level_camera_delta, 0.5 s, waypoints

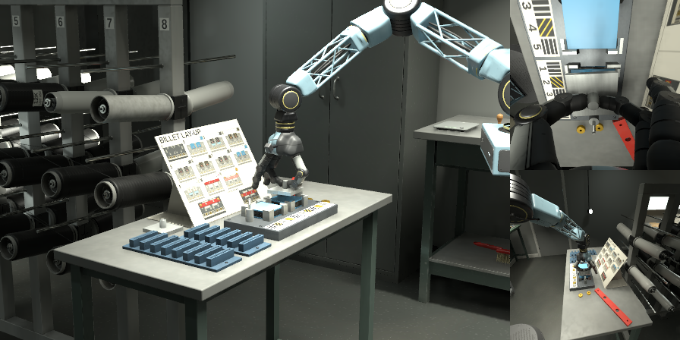R 94 563 2246, 0 100 0, -78 0 62, 14, tips 0 -23 158, 30 95 176, 0 15 160, -30 95 177. Base. Camera 1509, 0 22 98, 100 0 0

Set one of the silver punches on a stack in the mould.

R501509500502503502486t500508497i500500500m500486492r500500500 B500500500
